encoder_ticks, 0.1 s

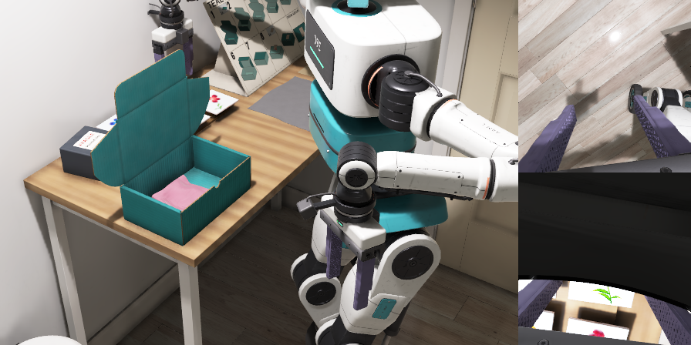R joints 71 84 -86 77 -89 76 -142, 387 -602 73, 0 0 -100, -71 -70 0, 110. L joints 90 118 -87 138 -88 92 -145, 209 440 174, 0 0 -100, 26 -97 0, 78. Torso joints 376. Base. Camera 570 1375 1106, -17 -80 -57, -98 21 0
2861,3002,1073,2925,1039,2909,436,110,3070,3394,1059,3621,1050,3094,399,78,376,0,0,2048

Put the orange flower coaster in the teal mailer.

2858,3001,1072,2924,1039,2905,436,110,3070,3394,1059,3621,1051,3094,399,78,376,0,0,2048
